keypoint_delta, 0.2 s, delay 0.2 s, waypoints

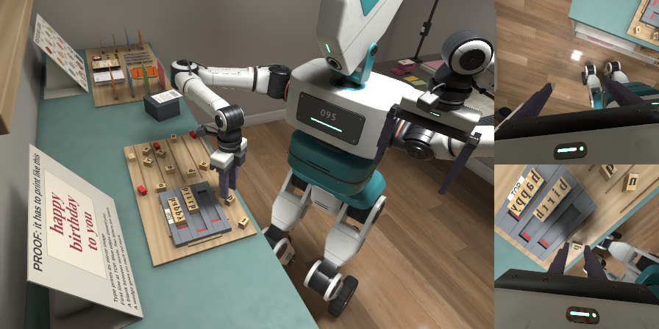R -25 713 746, 0 100 0, 49 0 87, 38. L 366 444 538, 0 100 0, -77 0 64, 128. Base. Camera 779, 3 63 77, 100 -5 0

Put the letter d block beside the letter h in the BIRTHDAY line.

R502512501498501501502500499 L500500500 B499500500
